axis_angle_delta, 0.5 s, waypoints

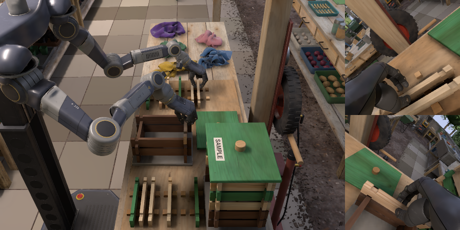R 578 -23 171, 2 3 -100, 100 0 2, 8, tips 15 36 124, 23 59 126, 6 58 125, -10 42 56, -22 42 51. L 636 376 75, 4 -1 -100, -100 -1 -4, 15, tips 15 -32 125, 24 -62 126, 6 -62 125, -10 -40 66, -21 -39 60. Base. Camera 597 -1029 1025, -5 77 -63, 100 4 -3

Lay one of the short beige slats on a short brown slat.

right position: -0.1 -0.1 -1.0; gripper: 0.0; thumb: 0.1 0.9 -0.3; index: -0.1 -0.4 -0.2; middle: 0.0 -0.5 -0.2; ring: 0.0 0.1 -0.1; little: 0.1 0.0 0.0
left position: 0.0 0.0 0.0; rotation: 0.00 0.09 -1.00 0.9; gripper: 1.5; thumb: 0.0 0.0 0.0; index: 0.0 0.0 0.0; middle: 0.0 0.0 0.0; ring: 0.0 0.0 0.0; little: 0.0 0.0 0.0
base: 0.0 0.0 0.0
